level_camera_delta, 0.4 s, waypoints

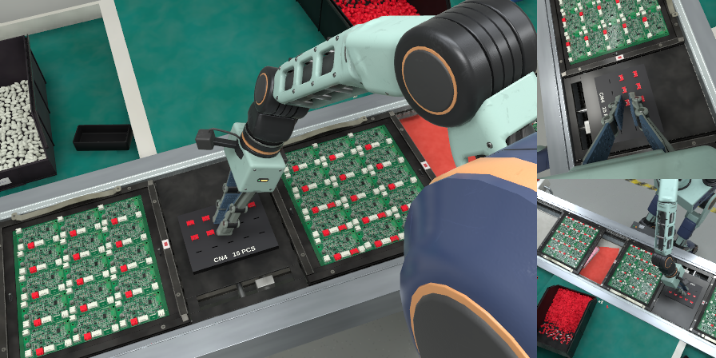R -122 830 574, -39 91 -13, -30 0 95, 14. Base. Camera 898, -4 78 62, 100 6 0

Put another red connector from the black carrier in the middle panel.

R501503499500499500492 B500500500
